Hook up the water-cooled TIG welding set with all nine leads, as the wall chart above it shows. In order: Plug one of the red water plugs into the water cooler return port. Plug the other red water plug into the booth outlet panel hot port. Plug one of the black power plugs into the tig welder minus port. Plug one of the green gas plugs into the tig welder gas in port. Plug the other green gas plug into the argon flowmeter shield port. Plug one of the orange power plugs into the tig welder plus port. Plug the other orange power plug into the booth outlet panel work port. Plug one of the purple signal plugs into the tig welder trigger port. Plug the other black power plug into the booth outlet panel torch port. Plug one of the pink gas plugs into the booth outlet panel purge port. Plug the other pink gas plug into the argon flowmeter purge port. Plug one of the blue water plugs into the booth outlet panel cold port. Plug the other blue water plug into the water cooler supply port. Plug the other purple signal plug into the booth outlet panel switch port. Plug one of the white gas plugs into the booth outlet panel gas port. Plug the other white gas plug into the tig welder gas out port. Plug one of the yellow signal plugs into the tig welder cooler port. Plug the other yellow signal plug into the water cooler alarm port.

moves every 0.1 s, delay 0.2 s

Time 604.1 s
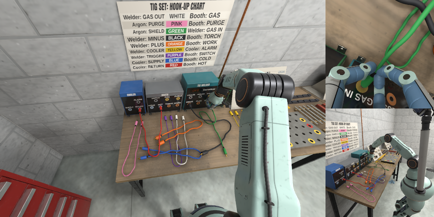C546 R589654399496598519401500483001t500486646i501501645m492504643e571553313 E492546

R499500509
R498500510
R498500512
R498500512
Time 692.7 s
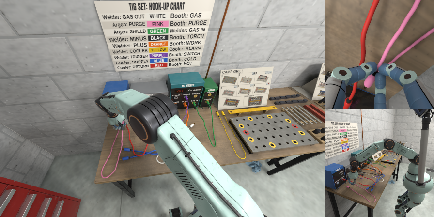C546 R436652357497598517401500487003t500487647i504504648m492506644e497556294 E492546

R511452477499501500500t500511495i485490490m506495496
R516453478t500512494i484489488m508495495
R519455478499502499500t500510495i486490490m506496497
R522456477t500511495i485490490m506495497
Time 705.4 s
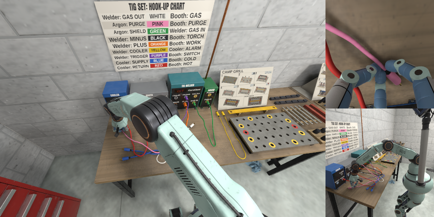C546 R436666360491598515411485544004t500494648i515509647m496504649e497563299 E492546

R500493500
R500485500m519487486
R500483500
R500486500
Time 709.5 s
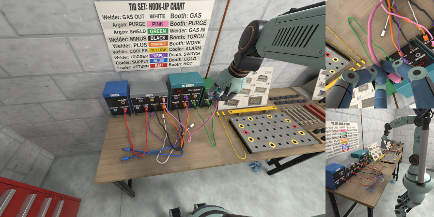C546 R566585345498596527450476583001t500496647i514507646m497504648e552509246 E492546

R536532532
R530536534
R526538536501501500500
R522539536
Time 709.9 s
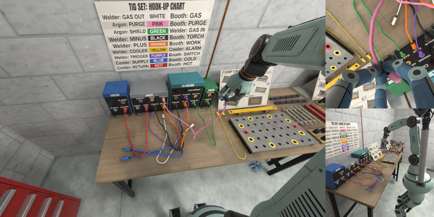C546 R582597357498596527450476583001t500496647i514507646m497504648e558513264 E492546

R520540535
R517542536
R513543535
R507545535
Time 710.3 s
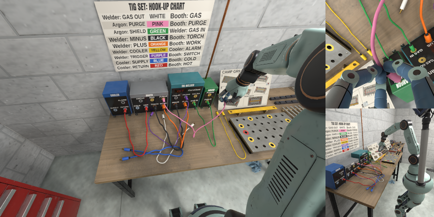C546 R592614372498596527451476584001t500496647i514507647m497504648e566522283 E492546

R502544534
R498536532
R497526528
R497514521
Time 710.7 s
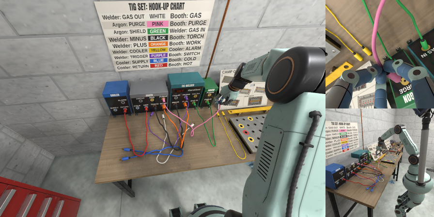C546 R594632387498596527451476584001t500496647i514507647m497504648e570534298 E492546

R498507515t500524483i470483478m531479471
R499502508t500522485i473485480m529481474
Rt500516490i480489487m522485482
Rt500514492i483491490m519487486
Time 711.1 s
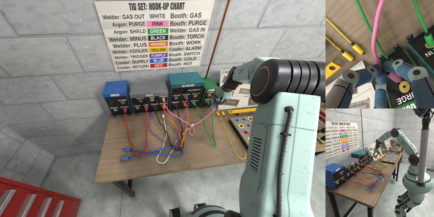C546 R593637395498596527451476583001t500496647i514507647m497504648e571540304 E492546

hold
Rt500514492
hold
R500500502502500500500
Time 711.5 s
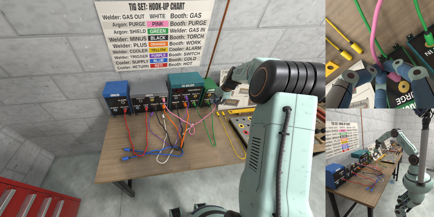C546 R593637395498596528451475583002t500495647i515507647m497504648e571540304 E492546

R500499504504501500500
R501498504504502500500
R501499503
R500500504
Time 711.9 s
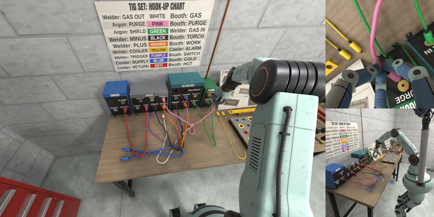C546 R593637396499595531452472583002t500495647i515507647m497504648e570539303 E492546

R499500506
R499500507
R500500506
R500500506
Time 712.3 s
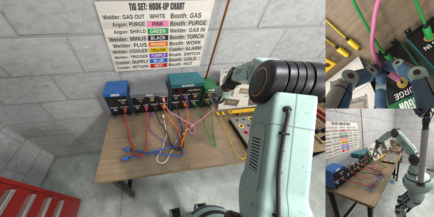C546 R593637398499595532452471583002t500495647i515507647m497504648e570541304 E492546

R499500506
R499501505
R499500503
Rt500516491i480490488m521486484
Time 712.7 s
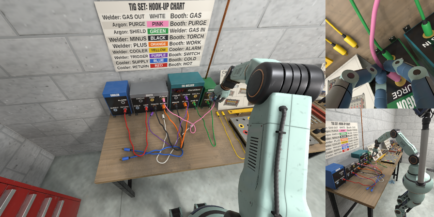C546 R593637401499595532452472583002t500495647i515507647m497504648e571542306 E492546

Rt500519489i477488486m524484481
Rt500522486i473486481m528482476
R500500503t500525483i469484477m531480471
R499500506t500527481i467483474m533479468
R499500508m534479467
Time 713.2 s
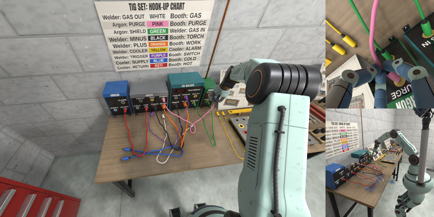C546 R593637401499595532452472583001t500495647i515507647m497504648e571543306 E492546

R499500508i467483474
R499500508
R498500510
R498500511t500528480
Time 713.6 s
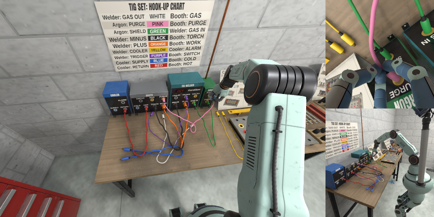C546 R593637403499595532452472583001t500495647i514505647m497503648e571544308 E492546

R498500512
R499500510m533480468
R499500508
R500500504
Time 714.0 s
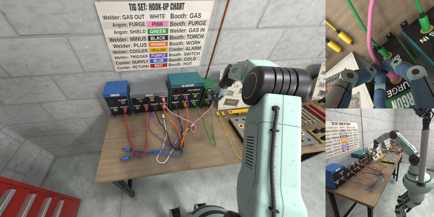C546 R592637406499595531452472583001t500493648i515503647m497502648e571546309 E492546

R500500500
R501500497
R501500495
R501500496
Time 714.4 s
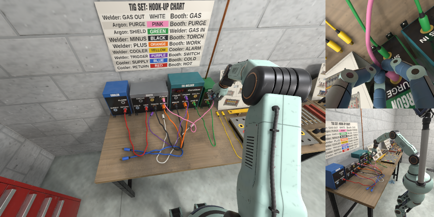C546 R592637405499595532452472583001t500493648i515504647m497502648e571545308 E492546

R500499497
hold
hold
R500499499500500500500
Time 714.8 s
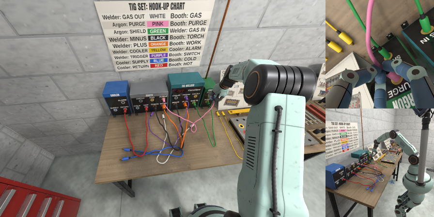C546 R593637404499595532452471583000t500495647i514505647m497503648e571544307 E492546

hold
R500500499
hold
hold
R500500500500500500500
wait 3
Rt500526482i469485476m531480470
R500500499t500513490i479491486m518488483
R501500498499499501500t500494497i495501496m496501495
Rt500485500i504505500m486507499
R500499499500500500500t500483501i504506501m484508500
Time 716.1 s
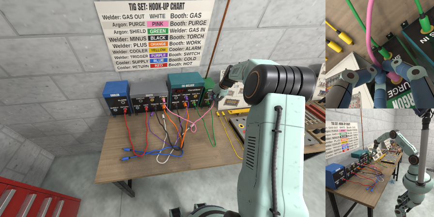C546 R593637404499595533452471583001t500494647i514505647m496504647e571544307 E492546

R500498499t500485502i504505501
Rt500495500i502503500m494503501
Rt500501500i501500500
Rt500502500i500499500
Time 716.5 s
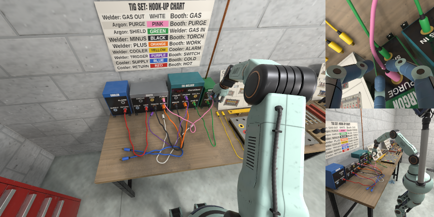C546 R593637404499595532452471583028t500477647i518511647m482511646e571544307 E492546

R500500499
R500500497
R501498495
R501495494
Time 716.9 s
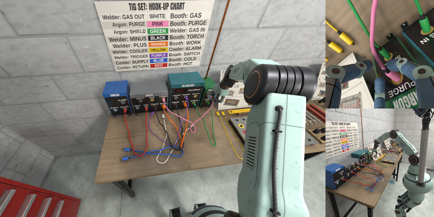C546 R593637403499595532452471583027t500479647i519511647m481511647e571543307 E492546

R501490493
R499485489
R492481483
R483482477500495500500
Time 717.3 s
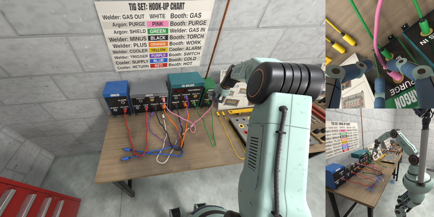C546 R593633399499595532452471583027t500479647i519511647m481511647e570539303 E492546

R472489475501482499500
R464497475502473499500
R459501474502471499500
R457502473502473499500
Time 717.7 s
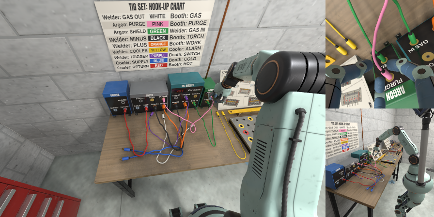C546 R584628390494594533438470573027t500479647i519511647m481511647e565530294 E492546

R455502472502473499500
R455501473502474499500
R456502473502474499500
R456502473502474499500
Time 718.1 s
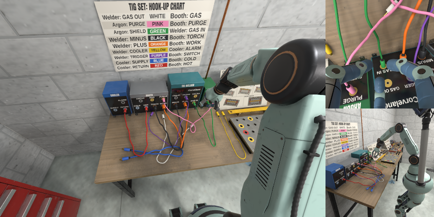C546 R564629379483593532414470541027t500479647i519511647m481511647e560523286 E492546

R455502474502474499500
R455501474502474498500
R454502473502473497500
R455502472502473496500
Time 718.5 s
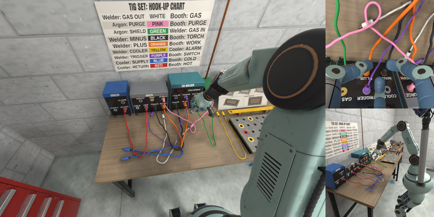C546 R542630365473593526404472499027t500479647i519511647m481511647e554520280 E492546

R455502473501474496500
R455501473501474497500
R455502473502474497500
R455502473502475497500
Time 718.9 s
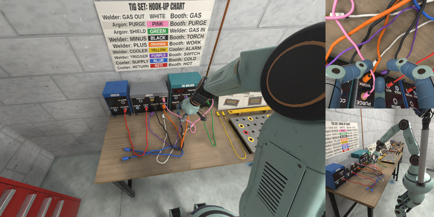C546 R525630355471594519409478465027t500479647i519511647m481511647e549518276 E492546

R454502473502474497500
R454502473502474496500
R455502473502475496500
R454502473502474495500
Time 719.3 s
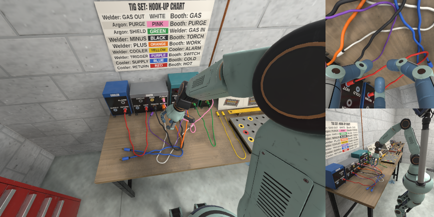C546 R505631343470595510428485433027t500479647i519511647m481511647e544517273 E492546

R454502473502474494500
R454501473502475494500
R454501473502475494500
R454502473502475494500
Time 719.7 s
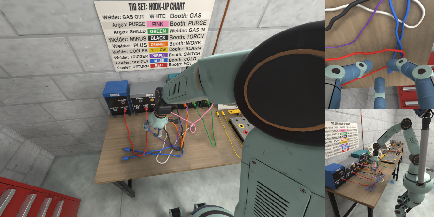C546 R485632331477597503458493410027t500479647i519511647m481511647e536518272 E492546

R454502473501475494500
R455504473501474494500
R457507474502472494500
R463516478502476495500
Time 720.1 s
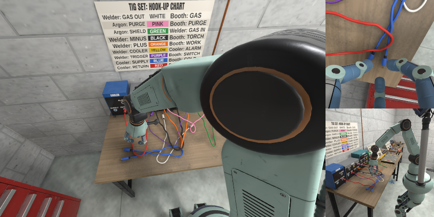C546 R463633318488599499499498400027t500479647i519511647m481511647e524521273 E492546

R475532485501487497500
R487542492
R495540496
R500531499
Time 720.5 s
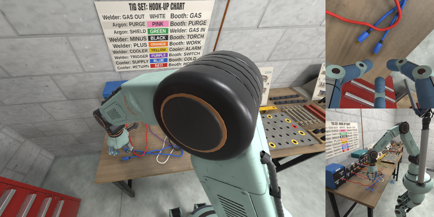C546 R452643311494600498522500402027t500479647i519511647m481511647e512529276 E492546

R501521500
R501512500
R500505500
hold
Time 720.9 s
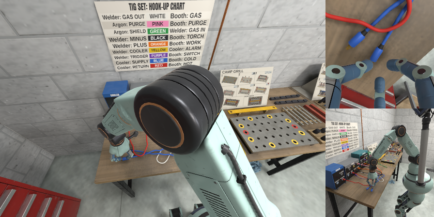C546 R451655310494600498522500402027t500479647i519511647m481511647e508533278 E492546

hold
R506504501
R511509503
R513516504500499500500
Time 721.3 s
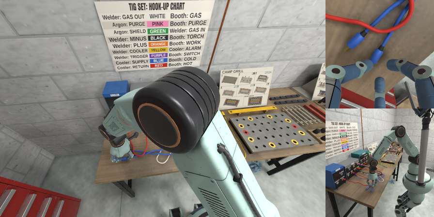C546 R452656310493600498522500402027t500479647i519511647m481511647e508533279 E492546

R513522503
R509521502
R503515501
R500510500
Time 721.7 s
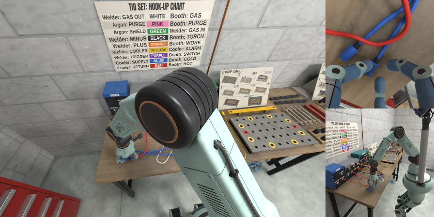C546 R457664312494600498522500403027t500479647i519511647m481511647e507536282 E492546

R500506500
hold
hold
hold
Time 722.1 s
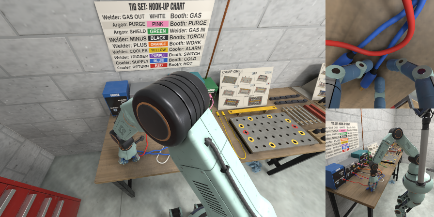C546 R457667312494600498522500403026t500479647i518511647m481511647e506537283 E492546

R500501501500500502500t500505500i496497500m504497500
R500501502500500504500
R500502503499500505500t500505500m505497500
R500502503498500506500t500505500i496498500m505497500
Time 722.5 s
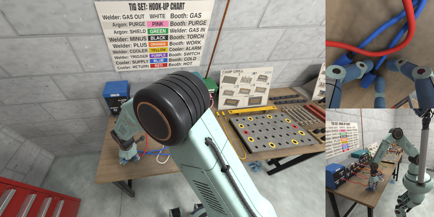C546 R457667312490599498522500403019t500482647i515509646m484509647e507537283 E492546

R500502502499500506500t500500499i497498501m501500500
R500502502500500504500t500499500i497498501
R500502501500500502500i497498501
Ri497498501
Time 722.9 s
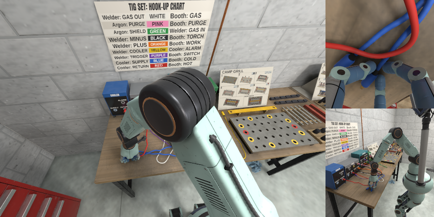C546 R457667313484599497523500403015t500483647i510507646m485509647e509536285 E492546

Ri497498501
Ri497497501
Ri497497501
Ri496497500
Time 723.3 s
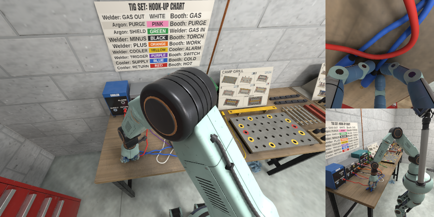C546 R457667313483599497522500403012t500483647i507505646m485509647e509536285 E492546

Ri496497500
Ri495497500
Rt500507497i493495495m508495496
Rt500518491i482489485m520488487
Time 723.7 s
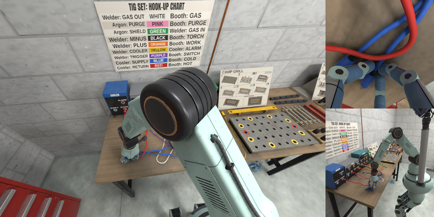C546 R457667313483599497522500403010t500482647i503503647m485509647e509536285 E492546

Rt500527485i472483473m529483478
R499494500t500527484i470482471m527484478
R499485500m524486481
R499482500t500521488i475484478m518489487
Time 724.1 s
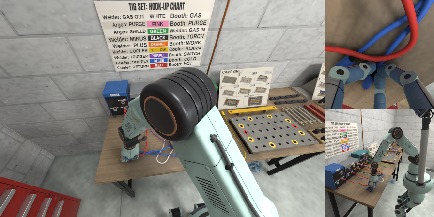C546 R457667313483599497522500403002t500485646i503503646m493504642e509536284 E492546

R500485500t500515493i482488486m512493493
R500492500t500512494i485490489m508495495
R500497500
hold
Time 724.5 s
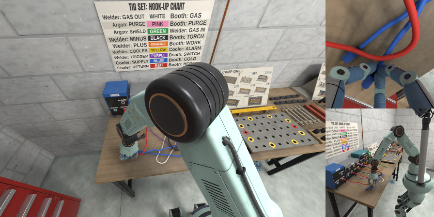C546 R457661313483599497522501403002t500485646i503503647m493504643e512533282 E492546

Rm509495495
R500499499500501500500
R500491492499508500500
R500481484499516500500
R502468482499523500500
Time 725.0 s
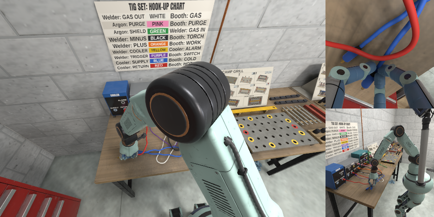C546 R457660312483598497520500402002t500485646i503503647m493504643e513531280 E492546

R503459485499528499500t500515493i482488486m512493493
R503459493499531499500t500517491i479486483m515491490
R502464500499533499500t500520489i476485480m517490488
R502465507499534498500t500522487i473483476m520488485
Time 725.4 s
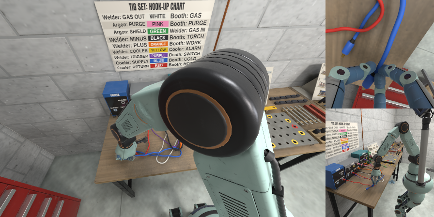C546 R458646306483598502484499401002t500485646i503503647m493504643e521522271 E492546

R502464511499534498500t500525485i471482472m523487482
R503464516499534499500t500526484i470481470m524486480
R503467520499534499500
R502473526499533499500
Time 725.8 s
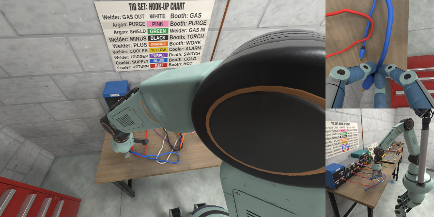C546 R459630309487599509438499421001t500485646i503503647m494504643e527517265 E492546

R502481532499530498500
R501492542499524499500
R501503550499518499500
R501513553500515499500
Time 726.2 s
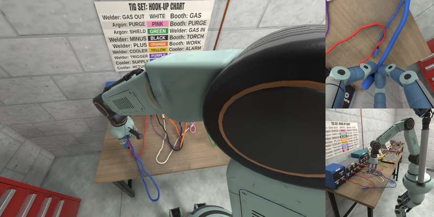C546 R461619325494599512408499461001t500486646i503503647m494504643e526519269 E492546

R500519552500513499500
R499525549500512499500
R498529547501511500500i469481470
R497533544501507500500
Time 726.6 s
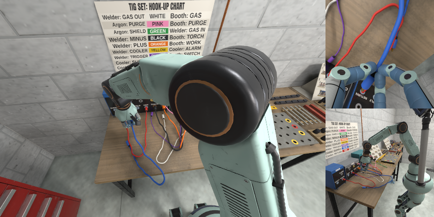C546 R461625344497599511402500479001t500486646i503503647m494504643e517530283 E492546

R497537541501503500500
R495540538
R494540535
R494534532
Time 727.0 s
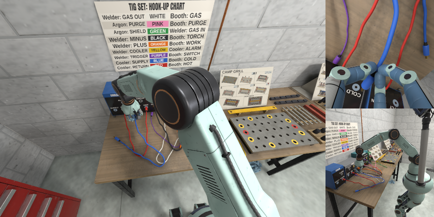C546 R460640363499599511401500488001t500486646i503503647m494504643e511546296 E492546

R495524528
R497514521
R498507514t500524486i471482473m521487483
R499502507t500518490i477485481m515491489
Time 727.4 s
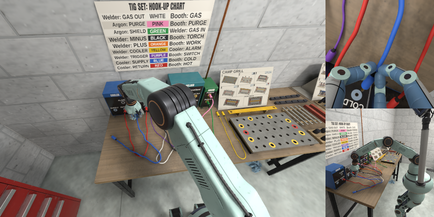C546 R458653376499599511401500488001t500486646i503503647m494504643e507560305 E492546

Rt500512494i484489488m508495495
hold
hold
hold
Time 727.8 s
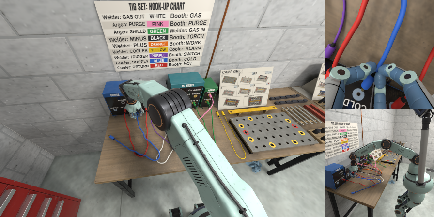C546 R458654379499599512401500488002t500485646i504503647m494504643e507562306 E492546

R499500503500501500500
R499500506500502500500
R500500505
R500500503
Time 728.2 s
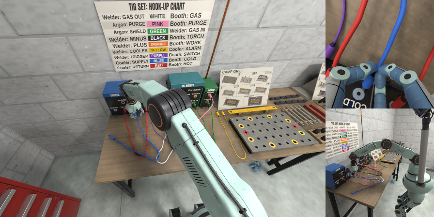C546 R457654380499599512401500489002t500485646i504503647m494504643e507563306 E492546

R499499504
R499500506
R499501507
R499501507
